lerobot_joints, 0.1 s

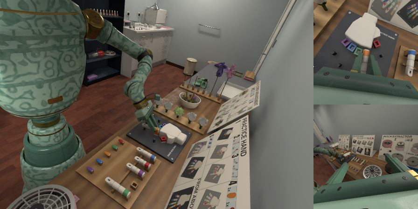R joints -37 53 60 130 -69 59 -65, 370 -356 362, 69 70 -20, 72 -70 5, 110. L joints 54 54 -80 116 45 -91 -62, 487 286 53, 58 21 -78, 33 -94 -1, 21. Torso joints 345. Base. Camera 802 -255 572, -44 73 -53, 78 60 18
{"right_j1.pos": -37.0, "right_j2.pos": 53.5, "right_j3.pos": 60.1, "right_j4.pos": 129.9, "right_j5.pos": -69.5, "right_j6.pos": 59.4, "right_j7.pos": -65.3, "right_grip.pos": 100, "left_j1.pos": 54.2, "left_j2.pos": 54.5, "left_j3.pos": -80.1, "left_j4.pos": 115.9, "left_j5.pos": 44.8, "left_j6.pos": -91.0, "left_j7.pos": -62.1, "left_grip.pos": 19, "t1.pos": 344.6, "forward.pos": 0.0, "left.pos": 0.0, "turn_left.pos": 0.0}

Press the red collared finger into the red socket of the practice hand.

{"right_j1.pos": -37.1, "right_j2.pos": 53.4, "right_j3.pos": 60.1, "right_j4.pos": 129.8, "right_j5.pos": -69.5, "right_j6.pos": 59.4, "right_j7.pos": -65.4, "right_grip.pos": 100, "left_j1.pos": 55.0, "left_j2.pos": 55.0, "left_j3.pos": -79.4, "left_j4.pos": 117.4, "left_j5.pos": 46.9, "left_j6.pos": -92.8, "left_j7.pos": -62.0, "left_grip.pos": 19, "t1.pos": 344.5, "forward.pos": 0.0, "left.pos": 0.0, "turn_left.pos": 0.0}
